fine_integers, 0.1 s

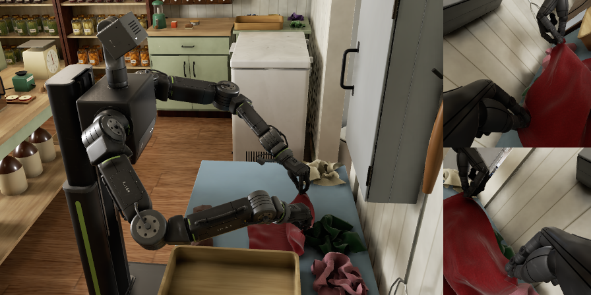R 644 -226 867, 28 20 -94, 77 53 35, 0, tips 11 37 105, 19 38 104, 3 44 106, -9 36 47, -18 35 43. L 651 -20 854, 26 -22 -94, -72 61 -35, 0, tips 12 -39 105, 21 -39 105, 2 -40 105, -8 -36 46, -18 -35 42. Base. Camera 561 -1253 1675, -13 87 -47, 99 13 -3
64353,-22621,86689,13724,26023,4661,0,1137,3666,10472,1904,3772,10404,341,4450,10612,-851,3599,4721,-1825,3531,4302,65084,-2020,85440,-12451,26800,-4774,0,1226,-3891,10456,2065,-3935,10458,178,-4014,10503,-821,-3594,4648,-1827,-3537,4229,0,0,0

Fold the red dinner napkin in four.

64224,-22599,86788,13733,26007,4659,0,1444,5327,9775,1753,3337,10237,409,3479,10098,-855,3599,4720,-1784,3494,4294,64914,-1982,85532,-12455,26788,-4767,0,1372,-5322,9881,1731,-3206,10120,393,-3306,10114,-829,-3611,4626,-1798,-3539,4227,0,-1,-1
